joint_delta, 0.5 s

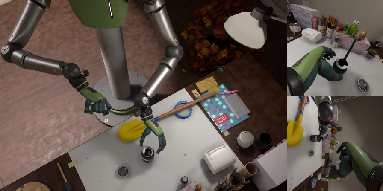R joints 63 28 -74 107 29 -46 -10, 586 49 263, 73 4 -68, 10 98 16, 29, tips 16 17 107, 16 77 108, 7 44 74, -10 41 66, -22 39 60. L joints 22 27 -31 90 -18 -64 127, 661 281 98, 72 -23 -66, -31 -95 -1, 70, tips 15 -4 124, 21 -89 126, 4 -89 125, -13 -90 121, -26 -88 110. Camera 1053 317 1387, -46 -6 -89, -8 100 -3

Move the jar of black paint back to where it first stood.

Rt499500500i500500500m500500500r500500500l500501500 L529479486444491521511484t500492500i499506500m500505500r500505500l499500500
